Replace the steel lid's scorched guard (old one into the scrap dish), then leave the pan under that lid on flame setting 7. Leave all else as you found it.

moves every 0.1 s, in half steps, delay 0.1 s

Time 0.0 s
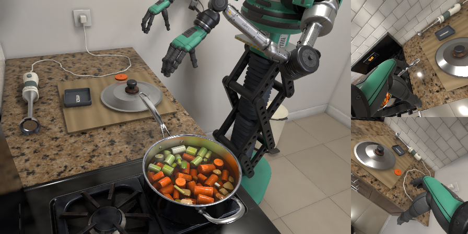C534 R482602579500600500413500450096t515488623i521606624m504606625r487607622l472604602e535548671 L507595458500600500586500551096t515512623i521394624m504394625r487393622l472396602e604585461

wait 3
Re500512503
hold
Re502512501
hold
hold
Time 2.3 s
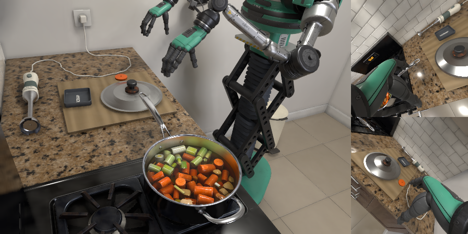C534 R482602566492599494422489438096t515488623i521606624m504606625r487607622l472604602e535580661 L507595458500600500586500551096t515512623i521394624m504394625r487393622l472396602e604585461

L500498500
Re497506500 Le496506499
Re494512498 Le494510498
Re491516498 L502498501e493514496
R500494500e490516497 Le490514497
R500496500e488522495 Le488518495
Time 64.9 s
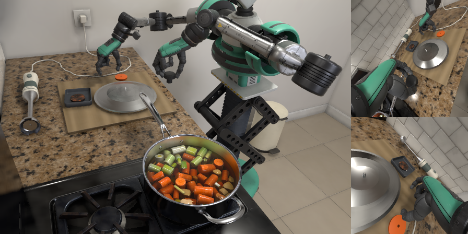C534 R435632526499600500419499441043t515507620i515587621m506543574r490541565l479539559e483604619 L499601460500600500598500482032t515477624i523430625m506430625r490457556l478458551e596575419

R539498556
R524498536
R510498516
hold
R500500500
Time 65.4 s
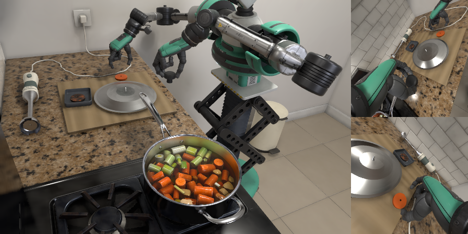C534 R444631539499600500419499441043t515507620i515587621m506543574r490540566l479539559e490601633 L499601460500600500598500482032t515477624i523430625m506430625r490457556l478458551e596575419

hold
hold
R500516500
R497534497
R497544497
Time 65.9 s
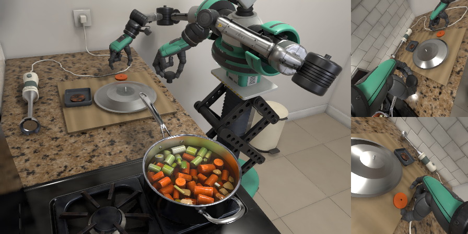C534 R444634539500600500419500441043t515507620i515587621m506543574r490540566l479539559e490602633 L499601460500600500598500482032t515477624i523430625m506430625r490457556l478458551e596575419

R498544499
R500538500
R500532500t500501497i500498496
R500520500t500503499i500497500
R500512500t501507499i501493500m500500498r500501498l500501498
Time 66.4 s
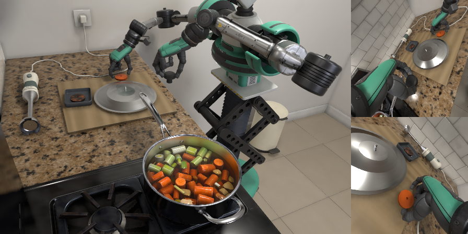C534 R443644539500600500419500441041t515508619i515586619m506543574r490540566l479539559e491605634 L499601460500600500598500482032t515477624i523430625m506430625r490457556l478458551e596575419

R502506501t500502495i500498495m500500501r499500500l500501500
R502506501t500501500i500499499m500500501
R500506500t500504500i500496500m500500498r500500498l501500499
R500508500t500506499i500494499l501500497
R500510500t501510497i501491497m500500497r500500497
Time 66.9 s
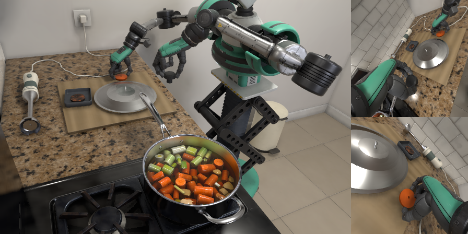C534 R443646539500600500419500441035t515512618i515580619m506543572r490540564l479540558e492605634 L499601460500600500598500482032t515477624i523430625m506430625r490457556l478458551e596575419

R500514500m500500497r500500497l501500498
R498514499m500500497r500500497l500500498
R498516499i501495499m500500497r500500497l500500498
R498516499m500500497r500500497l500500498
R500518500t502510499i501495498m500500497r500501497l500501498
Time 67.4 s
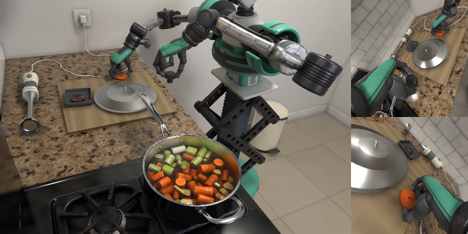C534 R444647539500600500419500441034t514511615i515578616m506544568r490540560l479540554e492606634 L499601460500600500598500482032t515477624i523430625m506430625r490457556l478458551e596575419

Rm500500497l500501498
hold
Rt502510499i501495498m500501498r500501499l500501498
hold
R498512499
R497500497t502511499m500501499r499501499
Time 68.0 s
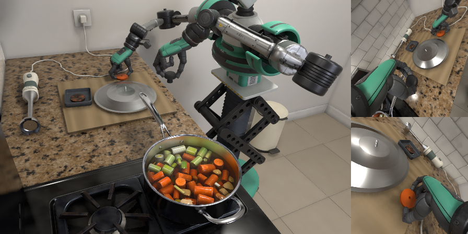C534 R444647539500600500419500441034t514511613i516578614m506544563r490541557l478541551e492606634 L499601460500600500598500482032t515477624i523430625m506430625r490457556l478458551e596575419

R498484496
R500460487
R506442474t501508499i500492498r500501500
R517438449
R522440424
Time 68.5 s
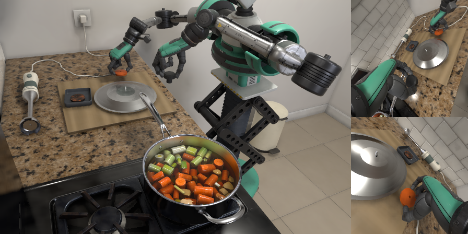C534 R444638535500600500419500441033t515514613i515579614m506545563r490543556l478542551e490605631 L499601460500600500598500482032t515477624i523430625m506430625r490457556l478458551e596575419

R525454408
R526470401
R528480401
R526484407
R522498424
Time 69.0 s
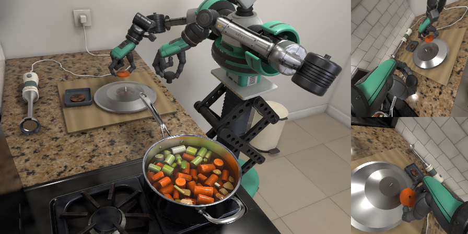C534 R451629509500600500419500441033t516514613i515579614m506545563r490543556l478542551e480605609 L499601460500600500598500482032t515477624i523430625m506430625r490457556l478458551e596575419

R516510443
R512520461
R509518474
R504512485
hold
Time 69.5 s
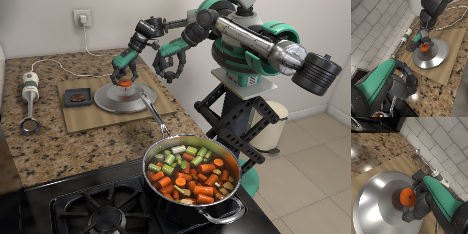C534 R455632497500600501419500441033t516514613i515579614m506545563r490543556l478542551e478606595 L499601460500600500598500482032t515477624i523430625m506430625r490457556l478458551e596575419

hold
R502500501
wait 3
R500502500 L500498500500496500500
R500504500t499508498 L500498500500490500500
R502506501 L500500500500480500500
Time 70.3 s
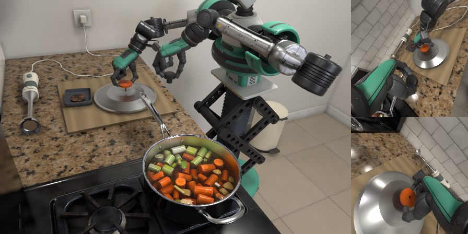C534 R455632497500600500419500441033t516514613i515579614m506545563r490543556l478542551e478607594 L499601460500600500599500483032t515477624i523430625m506430625r490457556l478458551e596575419

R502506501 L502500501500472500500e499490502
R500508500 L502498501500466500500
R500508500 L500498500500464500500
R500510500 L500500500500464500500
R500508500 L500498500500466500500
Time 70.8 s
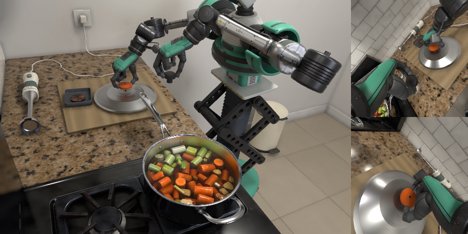C534 R455635497500600500419500441033t514514612i515579614m506545563r490543556l478542551e478607595 L499601460500600500600500509032t515477624i523430625m506430625r490457556l478458551e595572419

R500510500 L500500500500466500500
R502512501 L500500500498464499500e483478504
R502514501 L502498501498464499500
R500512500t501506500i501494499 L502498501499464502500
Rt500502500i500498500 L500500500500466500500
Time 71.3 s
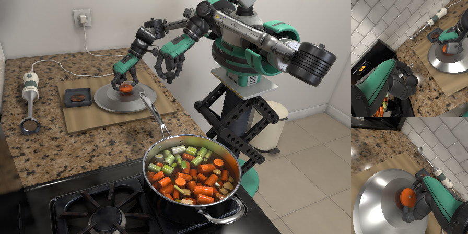C534 R455638497500600500419500441033t514514612i515579614m506545563r490543556l478542551e479608595 L499601460500600500591500541032t515477624i523430625m506430625r490457556l478458551e590568420

R500500500t500499501i500500501 L500500500500470500500
R500496500t500499502i500501502 L499500502500476500500
Rt500499503i500501504 L499500502498484499500
R502496501t500499503i500501503 L500498500
Rt500498503m500499502r500499501l500499501 Lt502468489m501515495
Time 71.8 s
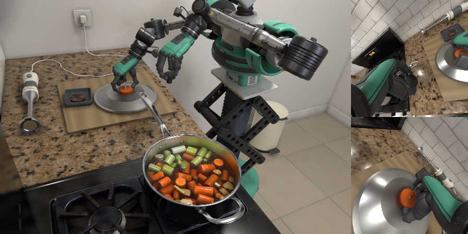C534 R455638496500600500419500441036t514512615i515581616m506545563r490543556l478542551e479609595 L499601460500600500578500563032t515477624i523430625m506430625r490457556l478458551e584565422

Ri500502500m500499505r500500503
Rl500499501
R500498500t500498502i500504503m500499504r500500503l500500501
R500494500t500497502m500499505l501499505 L497500503500494500500
R500488500t501497502m500500505r500497504l501499504 L494500508500488500500t504469490i498515496m499515495
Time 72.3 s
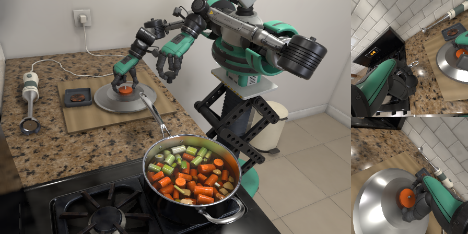C534 R455638497500600500419500441039t514510618i515584619m506544568r490543559l478540552e479609595 L499601460500600500578500563032t514477624i523431625m507430625r490457556l478458551e584565422

R500478500i500501501m500500504r500498504 L488500511500478500500
R500464503497498500500r500498503l500500502e497494497 L483498514500470500500
R504446514495494503500m500500502r500500502 L480498517500466500500e451472524
R511438530491488508500m500500501r500500502l500500502 L479500519499464502500t504470491m500514495
R518456547485482511500 L479498519499464502500
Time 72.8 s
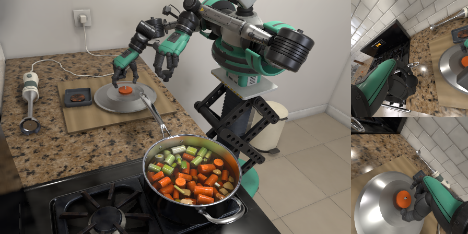C534 R455630497499600498421498439043t515507620i515587621m506543574r490540564l478539557e478607596 L495601463500600500562500578032t514477624i523430625m507430625r490457556l478458551e575561426

R522484558483476514500r500500501l501500502 L478500520500464500500e449472536
R524498562481474516500 L470504527500464500500e444464547
R527500562479474516500 L459510533500464500500t503471491i498514496e438462558
R527506562479474516500 L447518539500464500500e431462573
R525518563480472514500 L437522544500464500500e426468584
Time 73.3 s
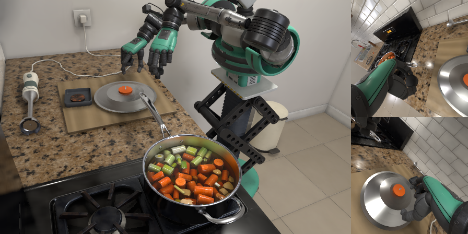C534 R461624511487597481437477426043t515507620i515587621m506543574r490540566l479539559e485607622 L487602469500600500532500595032t515477624i523430625m507430625r490457556l478458551e560552437

R525536560481472516500 L432522547500464500500e419496584
R522548555483476514500 L430522549500464500500e417522579
R518544541487482510500 L432526550500464500500e422534583
R512530526491488505500 L432526547499464502500t504471490m499514495e431536591
R507514514495494503500 L436530545499464502500e438548592
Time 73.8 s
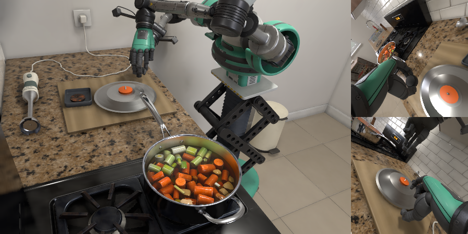C534 R466633526480590462459457420043t515507620i515587621m506543574r490540566l479539559e503600647 L469609482501600500498500600032t515477624i523430625m507430625r490457556l478458551e538553460

R502504504497498500500 L443534546500466503500e439568588
L460546542500466503500t504469489i498516495m499515494e454574574
L473552535500468503500t504468489i498517495m500516494
L485542524500474500500t504467488
L493526515500484500500m500516494
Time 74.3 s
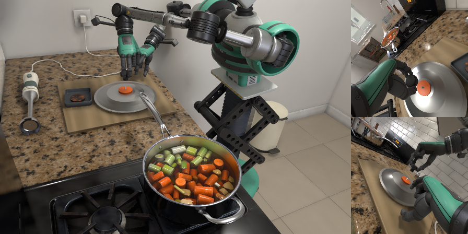C534 R467635527480589459461454420043t515507620i515587621m506543574r490540566l479539559e505598649 L456620494500600500466500594031t516477624i523430625m506430625r490457556l478458551e524569483

L498512506
L499502502500498503500
hold
Lt503468489m499515494
hold
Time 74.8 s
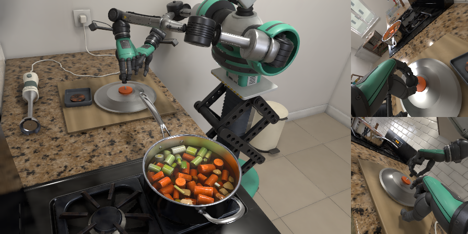C534 R467635527480589459461454420043t515507620i515587621m506543574r490540566l479539559e505598649 L455624496500600500459500591031t516477624i524430625m506430625r490457556l478458551e523573488

hold
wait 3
Rt505502501i501504500m500500501
Rt530517500i502512499m499499515r500500505l500500501
Rt551539490i505533493m498529545r498509535l499500516
Rt550559474i507543484m498581543r494551553l493521540
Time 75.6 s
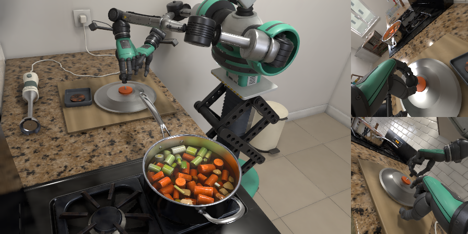C534 R467635527480589459461454420041t526511622i516592621m506542579r490540567l479539560e505598649 L455623496500600500459500591031t516477624i524430625m505430625r490457556l478458551e523573488

Rt523567461i509539478m499600511r492595528l482564536
Rt488561461i507521483m500572484r494586498l480578507
Rt478537477i504508491m501530483r499547482l488557485
Rt486515491i502501499m500506496r501510493l498522486
Rt494499505i502495506m500475515r501493505l501504497 Lt502469489i498516495
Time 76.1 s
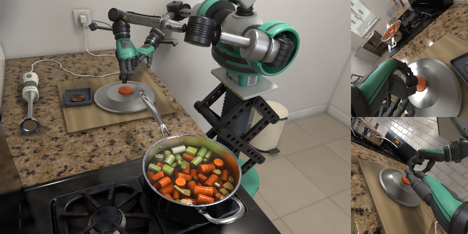C534 R467635527480589459461454420029t563600575i526642598m504647608r482636606l459616592e505598649 L455623496500600500459500591031t516477624i524430625m505430625r490457556l478458551e523573488

Rt494489513i502481517m500420513r503447517l503478513
Rt486482517i502476518m501399471r506408489l512434510
Rt479481513i501481512m501428443r507417449l517421475
Rt482489506i501489506m501475452r503460440l512448453
Rt490496500i500492504l507486462
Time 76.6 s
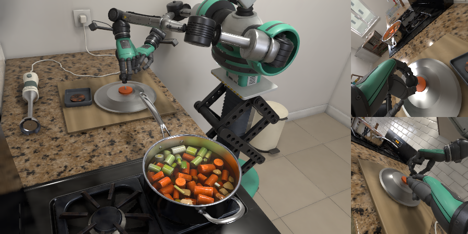C534 R467635527480589459461454420000t547588590i529621616m505548601r488557609l469570603e505598649 L455623496500600500459500591031t515477624i524430625m505430625r490457556l478458551e523573488

Rt498497500m500500493l503500486
Rt500497502i499496502m500501495l501501495
Rt500497502l501500498 L503502500
Rm500501498l500500498 L503508500t504468488i498516495
Rl500500498 L504512498
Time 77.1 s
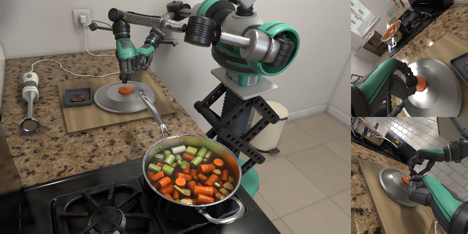C534 R467635527480589459461454420000t533579594i529610622m505540565r490537559l478537556e505598649 L455624496500600500459500591031t515477624i524430625m505430625r490457556l478458551e523573488

L503514497
L501514498
L500510500t504467488i497518495m501516494
R498506499 L500508500
R494520498 L502508501
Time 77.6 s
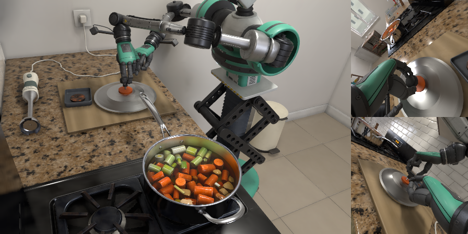C534 R467635527480589459461454420000t533578595i528610622m505540564r490537559l478537554e505598649 L455627496500600500459500591031t515477624i523430625m506430625r490457556l478458551e523575486

R493530496 L501508498
R494534495 L500508500
R495534496 L500508500
R498528496 L502506501i498517495m499515494
R500524497 L502504501
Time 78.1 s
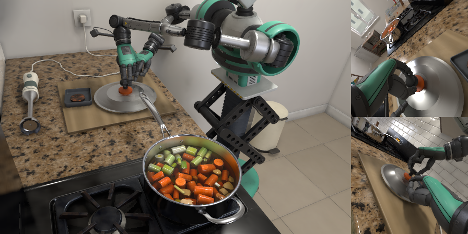C534 R465643526480589459461454420000t533578595i528610622m505540564r490537559l478537554e504602648 L456630495500600500459500591032t515477624i523430625m507430625r490457556l478458551e523576486

R498520499 Lt503468489
R498516499
hold
Ri500499500
hold
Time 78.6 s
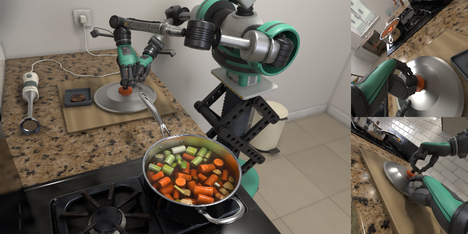C534 R465647526480589458462454420000t533578595i529611621m505540564r490537559l478537554e504604647 L456630495500600500459500591032t516477624i523430625m506430625r490457556l478458551e523576486

Lt503467488
R500502500 L500504500501512498500e499512483
Ri500498501 L500506500501536498500e505510454
L500504500500562500500e512500429
Ri500497501 L500504500502584501500
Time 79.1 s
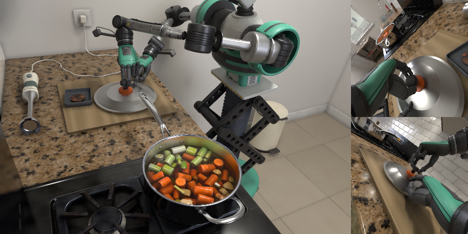C534 R465647526480589458462454420000t533578595i529611621m505540564r490537559l478537554e504604647 L456630495500600500470500595032t516477624i523430625m506430625r490457556l478458551e523577481

L502506501502598501500e531466411
Ri500497501 L502506501500604500500
L502506501501604498500
Ri500497501 L502506501501604498500
L503506500501604498500
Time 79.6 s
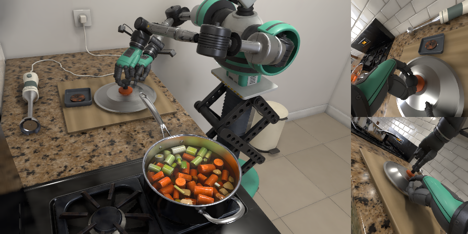C534 R465647526480589458462454420000t533578595i529611621m505540564r490537559l478537554e504604647 L456630496500600500561500579032t516477624i523430625m506430624r490457556l478458551e531571459

Ri500496502 L503506500500604500500t502466488i498518495m500516495
L503506500500604500500
Ri499496502 L503506500501606498500e549520442
L503506500501602498500
L503506500503596500500
